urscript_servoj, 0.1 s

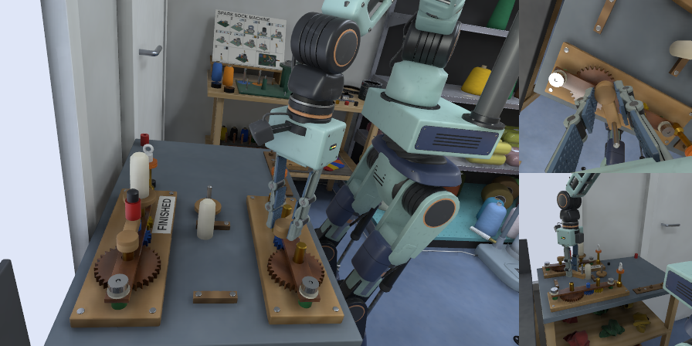R joints -54 44 -14 95 14 43 -10, 415 365 120, 0 0 -100, 68 -74 0, 30. Torso joints 425. Base. Camera 572 824 447, -19 -87 -46, -98 14 15
servoj([-0.9403, 0.7704, -0.2491, 1.6559, 0.2516, 0.7460, -0.1693])
rq_move(200)
set_torso([0.425])
set_base([0.000, 0.000, 0.0000])

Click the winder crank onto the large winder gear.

servoj([-0.9244, 0.7599, -0.2105, 1.6687, 0.2122, 0.7344, -0.2787])
rq_move(220)
